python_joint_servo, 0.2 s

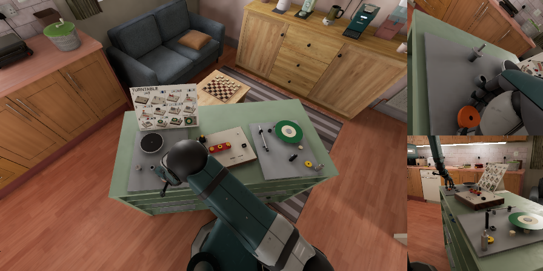R joints -81 68 100 -25 0, 136 548 32, 0 0 -100, 17 99 0, 36, tips 15 19 125, 24 69 125, 6 71 126. Torso joints 845. Base. Head 32 58. Camera -2 210 943, 45 28 -85, 53 -85 0
arm.servo_j([-1.405, 1.193, 1.740, -0.437, 0.003])
arm.gripper.move(0.036)
arm.move_thumb(0.015, 0.019, 0.125)
arm.move_index(0.024, 0.069, 0.125)
arm.move_middle(0.006, 0.071, 0.126)
torso.move(0.845)
base.move(0.000, 0.000, 0.000)
head.move(0.558, 1.012)

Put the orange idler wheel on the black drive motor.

arm.gripper.move(0.020)
arm.move_thumb(0.016, 0.027, 0.124)
arm.move_middle(0.006, 0.067, 0.125)
head.move(0.561, 1.012)
